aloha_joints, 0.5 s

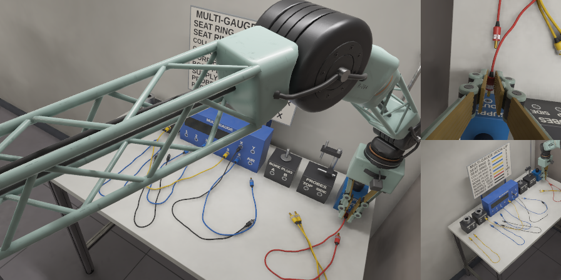R joints 30 70 55 0 55 -30, 926 -522 53, 0 0 -100, 1 100 0, 13. Torso joints 239. Base. Camera 193 -384 754, 70 37 -62, 52 -85 8
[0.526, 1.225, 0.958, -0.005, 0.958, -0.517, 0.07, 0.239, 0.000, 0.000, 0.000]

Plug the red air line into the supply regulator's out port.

[0.527, 1.225, 0.958, 0.007, 0.946, -0.529, 0.00, 0.239, 0.000, 0.000, 0.000]
